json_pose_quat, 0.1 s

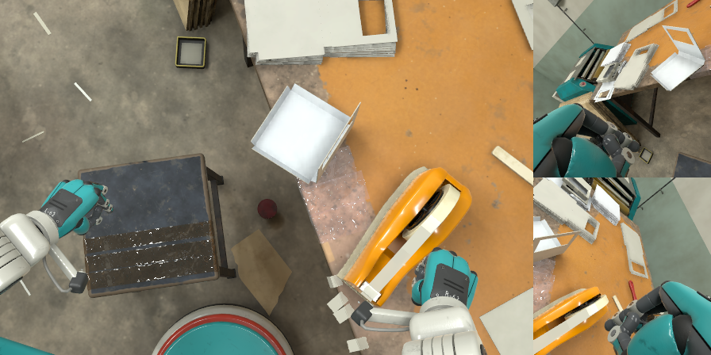R 399 -113 259, 0 0 -100, 100 0 0, 0, tips 15 29 54, 12 30 82, 4 29 49, -6 26 44, -15 26 39. L 309 248 190, 8 -21 -97, -100 -1 -8, 0, tips 14 -30 53, 12 -32 82, 4 -29 49, -7 -27 44, -15 -25 39. Camera 338 50 829, 14 6 -99, 43 -90 1
{"right": {"position": [0.399, -0.113, 0.259], "rotation": [0.000, -0.707, -0.707, 0.001], "gripper": 0.000, "thumb": [0.015, 0.029, 0.054], "index": [0.012, 0.030, 0.082], "middle": [0.004, 0.029, 0.049], "ring": [-0.006, 0.026, 0.044], "little": [-0.015, 0.026, 0.039]}, "left": {"position": [0.309, 0.248, 0.190], "rotation": [0.046, 0.703, -0.702, 0.105], "gripper": 0.000, "thumb": [0.014, -0.030, 0.053], "index": [0.012, -0.032, 0.082], "middle": [0.004, -0.029, 0.049], "ring": [-0.007, -0.027, 0.044], "little": [-0.015, -0.025, 0.039]}}

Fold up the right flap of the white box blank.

{"right": {"rotation": [0.000, -0.707, -0.707, 0.000], "thumb": [0.015, 0.030, 0.054], "index": [0.012, 0.031, 0.082]}, "left": {"position": [0.347, 0.270, 0.179], "rotation": [0.095, 0.689, -0.689, 0.206], "index": [0.012, -0.032, 0.083], "ring": [-0.007, -0.026, 0.044], "little": [-0.015, -0.025, 0.040]}}
